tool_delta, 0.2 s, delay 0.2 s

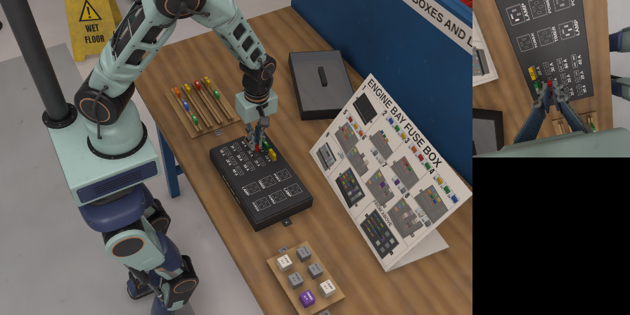R 47 1062 913, 0 100 0, -89 0 -46, 8. Base. Camera 1156, 0 78 63, 100 1 0

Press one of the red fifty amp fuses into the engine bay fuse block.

R500500513501500500492 B500500500
